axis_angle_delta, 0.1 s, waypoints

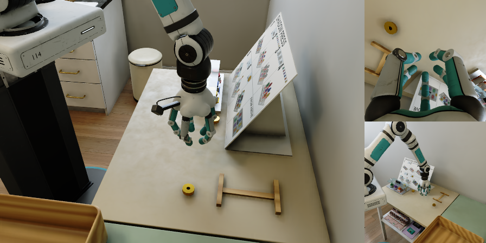R 548 70 874, 0 1 -100, -7 100 1, 40, tips 0 -28 146, 27 -9 146, 17 23 147, -16 23 146, -27 -9 147. Base. Camera 834 -488 1418, -39 68 -62, 87 49 -1

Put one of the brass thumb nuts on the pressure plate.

position: 2.4 -5.9 -0.8; rotation: -0.04 0.01 1.00 12.5; gripper: 4.0; thumb: 0.0 0.0 0.0; index: 0.0 0.0 0.0; middle: 0.0 0.0 0.0; ring: 0.0 0.0 0.0; little: 0.0 0.0 0.0
base: 0.0 0.0 0.0
